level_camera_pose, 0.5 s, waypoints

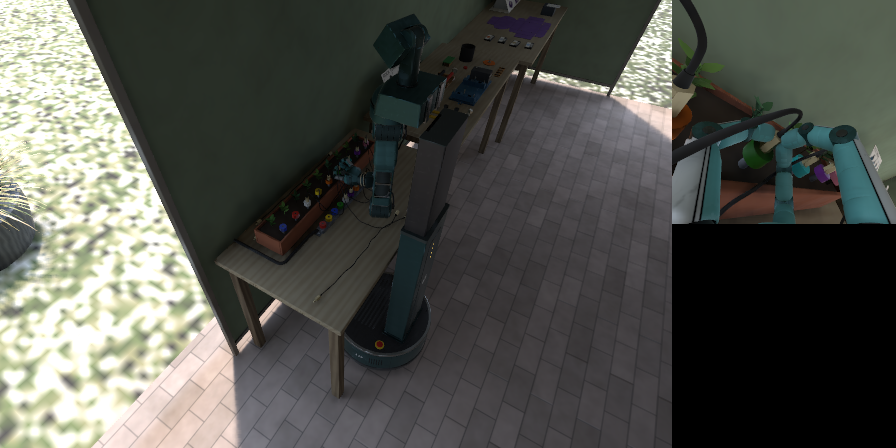R 2 1195 1518, -58 0 81, 77 -31 56, 7, tips 0 -20 138, 5 3 135, -8 4 135. Base. Camera 2154, -1 73 68, 100 1 0
R501799629442500581577469556007t500500500i500500500m500500500 B500500500

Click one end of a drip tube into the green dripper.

R501799629442501581577469555023t500503498i514508502m490506502
